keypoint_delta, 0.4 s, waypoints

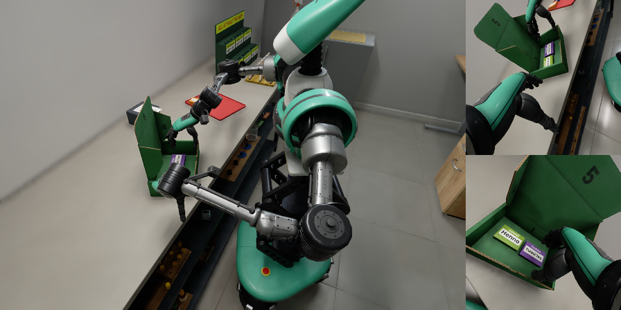R -170 627 822, -1 100 1, -100 -1 -4, 66, tips 15 6 125, 21 87 125, 4 87 126, -12 88 122, -27 86 110. L -149 615 525, 0 100 1, 42 1 -91, 96, tips 15 12 123, 21 -106 124, 4 -106 126, -13 -107 122, -28 -104 102. Base. Camera 1594, 2 63 77, 100 -3 0

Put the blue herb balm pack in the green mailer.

R545478582501500520499501479t500500500i500500500m500500500r500500500l499504498 L500500500t500500500i501499499m500500500l500501501 B500500500
